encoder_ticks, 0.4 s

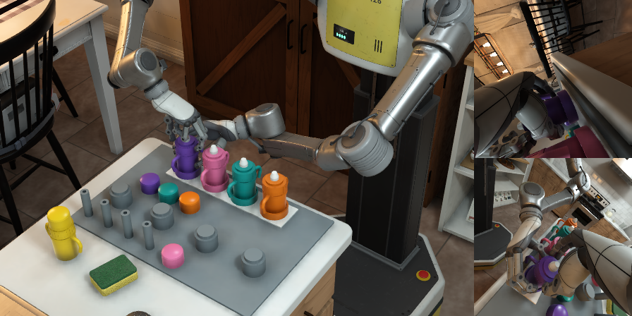R joints 71 71 -90 91 -46 56 92, 555 -245 118, 0 0 -100, -17 98 0, 62, tips 12 11 134, 26 89 135, 7 89 136, -12 45 62. L joints 63 9 -102 90 -29 -55 30, 549 -246 53, 94 -12 -33, 13 99 0, 62, tips 12 -11 133, 25 -89 135, 7 -90 135, -11 -89 132. Torso joints 829. Base. Camera 1700 908 1366, -59 -51 -63, -63 77 -3
2851,2854,1026,3081,1530,2682,3095,62,12,11,134,26,89,135,7,89,136,-12,45,62,2763,2152,891,3075,1721,1422,2389,62,12,-11,133,25,-89,135,7,-90,135,-11,-89,132,829,0,0,2048

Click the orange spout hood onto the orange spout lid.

2908,2832,1043,3047,1544,2767,3090,86,11,2,134,26,104,136,7,104,136,-10,43,70,2754,2154,887,3140,1730,1363,2355,71,11,-8,133,25,-95,135,7,-95,135,-11,-94,132,829,0,0,2048
